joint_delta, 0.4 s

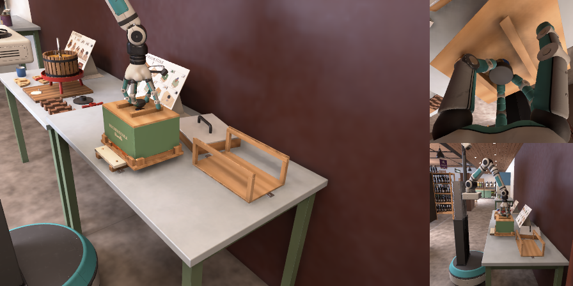R joints 30 40 111 0 29 150, 482 -244 232, 0 0 -100, -100 0 0, 42, tips 0 -29 146, 89 -29 145, 16 23 146, -18 23 146, -93 -30 144. Torso joints 886. Base. Camera -156 -1376 718, 61 65 -46, 75 -66 6

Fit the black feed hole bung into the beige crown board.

R501504502502490502485t500510496i500500500m497492497r505491496l503502501 B500500500
